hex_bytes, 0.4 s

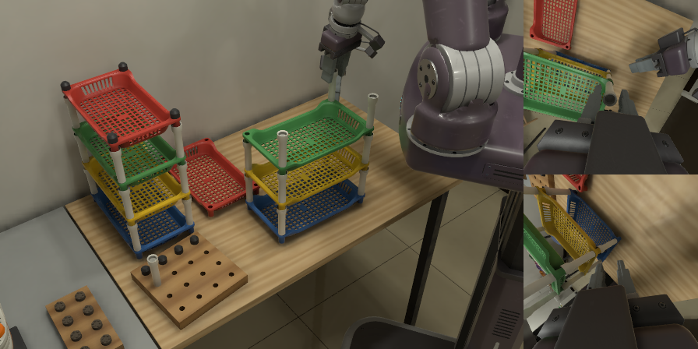R 178 848 1326, -12 79 -60, 14 61 78, 25. L 160 713 1232, -12 98 14, 74 -1 67, 34. Base. Camera 1037, -1 64 77, 100 2 0

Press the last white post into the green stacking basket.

800800800800800800BC776873163A7DB7EC7ECA41800800800
